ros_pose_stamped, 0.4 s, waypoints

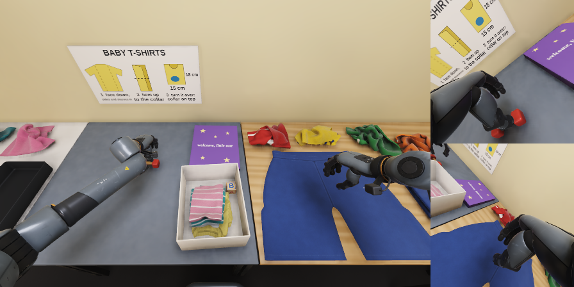R 427 -372 244, 0 -1 -100, 97 26 0, 30, tips 17 24 123, 26 70 125, 6 70 124, -15 70 121. L 643 281 101, 13 -1 -99, -99 -1 -13, 51, tips 17 -13 123, 27 -81 125, 6 -81 125, -13 -40 67. Base. Head 0 49. Camera 129 0 748, 66 0 -75, 0 -100 0
right_pose: {position: {x: 0.4269, y: -0.3721, z: 0.2438}, orientation: {x: 0.609, y: 0.793, z: -0.004, w: 0.003}}
right_gripper: {position: 0.0297}
right_thumb: {thumb_x: 0.0172, thumb_y: 0.0239, thumb_z: 0.1231}
right_index: {index_x: 0.0256, index_y: 0.0698, index_z: 0.1246}
right_middle: {middle_x: 0.0056, middle_y: 0.0704, middle_z: 0.1242}
right_ring: {ring_x: -0.0147, ring_y: 0.0703, ring_z: 0.1209}
left_pose: {position: {x: 0.6433, y: 0.2807, z: 0.1009}, orientation: {x: -0.707, y: 0.704, z: -0.048, w: 0.044}}
left_gripper: {position: 0.0514}
left_thumb: {thumb_x: 0.0168, thumb_y: -0.0128, thumb_z: 0.1234}
left_index: {index_x: 0.0266, index_y: -0.0807, index_z: 0.1246}
left_middle: {middle_x: 0.0056, middle_y: -0.0809, middle_z: 0.1247}
left_ring: {ring_x: -0.0131, ring_y: -0.0405, ring_z: 0.0669}
base: {forward: 0.0000, left: 0.0000, turn_left: 0.000}
head: {pan: 0.002, tilt: 0.850}

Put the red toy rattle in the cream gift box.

right_pose: {position: {x: 0.4269, y: -0.3722, z: 0.2438}, orientation: {x: 0.609, y: 0.793, z: -0.004, w: 0.003}}
right_thumb: {thumb_x: 0.0170, thumb_y: 0.0240, thumb_z: 0.1231}
right_index: {index_x: 0.0261, index_y: 0.0705, index_z: 0.1240}
right_middle: {middle_x: 0.0056, middle_y: 0.0713, middle_z: 0.1241}
right_ring: {ring_x: -0.0148, ring_y: 0.0697, ring_z: 0.1211}
left_pose: {position: {x: 0.6375, y: 0.2871, z: 0.0494}, orientation: {x: -0.693, y: 0.708, z: -0.099, w: 0.092}}
left_gripper: {position: 0.0521}
left_thumb: {thumb_x: 0.0168, thumb_y: -0.0133, thumb_z: 0.1234}
left_index: {index_x: 0.0265, index_y: -0.0802, index_z: 0.1246}
left_middle: {middle_x: 0.0056, middle_y: -0.0808, middle_z: 0.1247}
left_ring: {ring_x: -0.0132, ring_y: -0.0404, ring_z: 0.0670}
base: {forward: 0.0001, left: 0.0000, turn_left: 0.000}
head: {pan: 0.000, tilt: 0.850}
